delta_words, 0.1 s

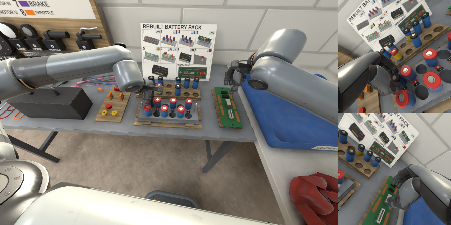R 250 332 400, 1 100 0, 6 0 100, 37, tips 17 20 123, 26 73 125, 6 74 125, -13 40 67. L -92 415 406, 0 100 -1, -6 -1 -100, 25, tips 17 -27 123, 26 -69 125, 6 -68 124, -14 -42 57. Base. Head 9 52. Camera 496, 0 78 62, 100 0 0

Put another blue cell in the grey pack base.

R open 1t500501500i500500500m500499500r500500500 L right 0 open 1t500501500i500499500m500499500r500501500 B500500500
